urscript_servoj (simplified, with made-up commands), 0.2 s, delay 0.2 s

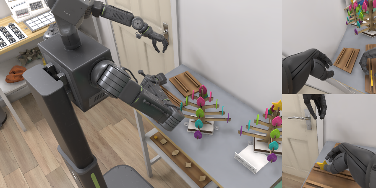R joints 31 23 -75 98 -12 -51 113, 478 53 61, 20 59 -78, 97 -21 9, 14, tips 11 28 104, 18 54 106, 4 54 105, -10 61 102, -23 63 92. L joints 93 39 -120 87 119 -21 -18, 576 107 182, -5 -19 -98, -68 73 -11, 14, tips 10 -28 104, 17 -55 106, 3 -54 106, -11 -61 102, -23 -63 92. Torso joints 876. Base. Camera -305 -908 1139, 41 60 -69, 74 -66 -13
right: servoj([0.5481, 0.4093, -1.3155, 1.7150, -0.2101, -0.8881, 1.9774])
right: rq_move(212)
right: set_thumb([0.011, 0.028, 0.104])
right: set_index([0.018, 0.054, 0.106])
right: set_middle([0.004, 0.054, 0.105])
right: set_ring([-0.010, 0.061, 0.102])
right: set_little([-0.023, 0.063, 0.092])
left: servoj([1.6243, 0.6870, -2.0861, 1.5166, 2.0779, -0.3651, -0.3190])
left: rq_move(211)
left: set_thumb([0.010, -0.028, 0.104])
left: set_index([0.017, -0.055, 0.106])
left: set_middle([0.003, -0.054, 0.106])
left: set_ring([-0.011, -0.061, 0.102])
left: set_little([-0.023, -0.063, 0.092])
set_torso([0.876])
set_base([0.000, 0.000, 0.0000])

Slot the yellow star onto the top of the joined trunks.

right: servoj([0.5272, 0.3754, -1.3123, 1.6434, -0.2493, -0.8473, 1.9936])
right: rq_move(211)
right: set_thumb([0.010, 0.028, 0.104])
right: set_middle([0.003, 0.055, 0.104])
left: servoj([1.6235, 0.6873, -2.0851, 1.5163, 2.0786, -0.3656, -0.3201])
left: set_thumb([0.010, -0.027, 0.104])
left: set_middle([0.003, -0.055, 0.106])
left: set_ring([-0.010, -0.062, 0.102])
left: set_little([-0.023, -0.064, 0.092])
set_base([0.000, 0.000, 0.0003])
